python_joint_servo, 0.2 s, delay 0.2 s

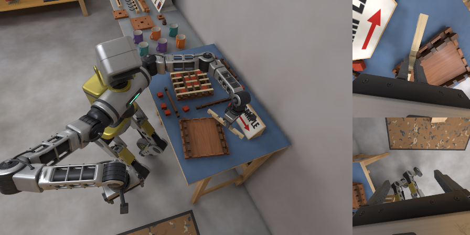R joints 2 115 14 121 -60 90 -117, 314 -345 192, 0 0 -100, -50 -86 0, 110. L joints 94 35 -90 73 -85 92 21, 541 209 86, -1 -5 -100, -29 -96 5, 13. Torso joints 345. Base. Camera 548 -437 983, -25 50 -83, 87 49 3
right.servo_j([0.037, 2.015, 0.239, 2.107, -1.047, 1.567, -2.034])
right.gripper.move(0.110)
left.servo_j([1.644, 0.618, -1.571, 1.273, -1.481, 1.611, 0.368])
left.gripper.move(0.013)
torso.move(0.345)
base.move(0.000, 0.000, 0.000)

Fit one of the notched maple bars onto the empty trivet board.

right.servo_j([0.038, 2.014, 0.239, 2.107, -1.048, 1.568, -2.034])
left.servo_j([1.640, 0.616, -1.554, 1.384, -1.459, 1.575, 0.780])
left.gripper.move(0.000)
